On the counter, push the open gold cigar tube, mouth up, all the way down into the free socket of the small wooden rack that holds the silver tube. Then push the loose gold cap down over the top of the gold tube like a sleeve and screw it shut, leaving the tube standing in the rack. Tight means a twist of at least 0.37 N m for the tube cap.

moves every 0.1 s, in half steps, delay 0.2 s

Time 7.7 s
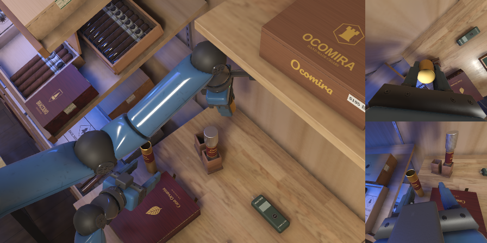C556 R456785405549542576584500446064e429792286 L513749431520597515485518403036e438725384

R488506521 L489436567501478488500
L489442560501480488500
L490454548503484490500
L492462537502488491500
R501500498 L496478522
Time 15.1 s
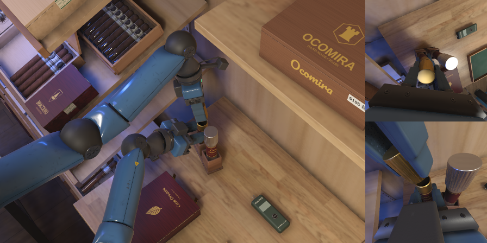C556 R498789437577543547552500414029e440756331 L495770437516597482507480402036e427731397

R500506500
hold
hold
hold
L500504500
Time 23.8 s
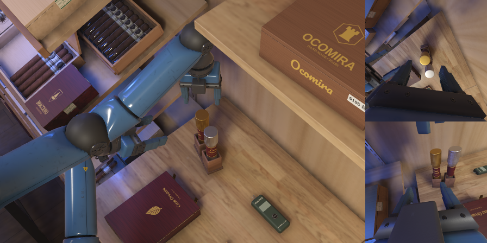C556 R465777430577544547552500414070e424765324 L497753436501600500599500489070e434719392

hold
hold
hold
hold
hold
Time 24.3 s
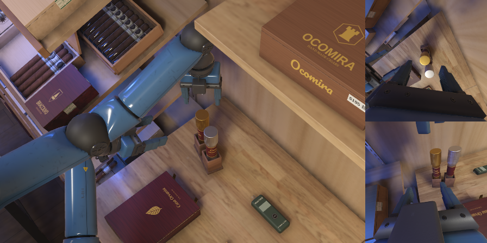C556 R465777430577544547552500414070e425765324 L497753436500600500599500489070e434719392

hold
hold
hold
hold
hold
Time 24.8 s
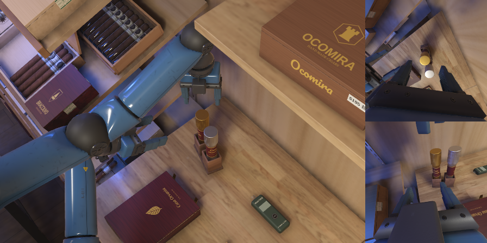C556 R465777430577544547552500414070e424765324 L497754436500600500599500489070e434719392

done
